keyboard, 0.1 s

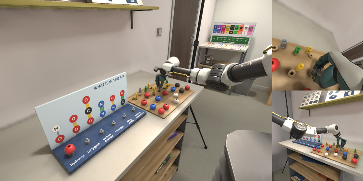R 166 462 955, 0 100 0, -36 0 93, 11, tips 15 34 123, 23 60 125, 6 60 125, -10 40 61, -21 40 55. Base. Camera 520, -1 46 89, 100 2 0

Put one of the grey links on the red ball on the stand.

> a7 r8 s14 q1 x11 ring 0 0 -2
